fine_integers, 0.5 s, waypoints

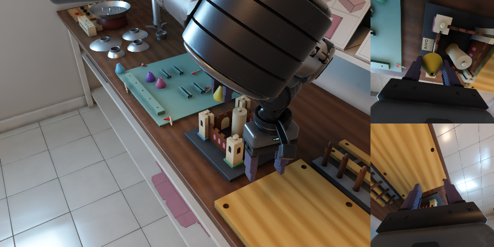R 300 -341 221, 0 0 -100, -99 -11 0, 57. L 314 70 153, 0 -1 -100, 37 -93 1, 50. Base. Camera 67 -816 748, 11 78 -61, 98 -17 -4
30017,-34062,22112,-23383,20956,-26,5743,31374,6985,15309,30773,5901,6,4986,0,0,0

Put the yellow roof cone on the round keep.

30032,-34038,22147,-23379,20947,-23,5743,35055,-199,17449,30750,5887,-22,4416,-16,1,1
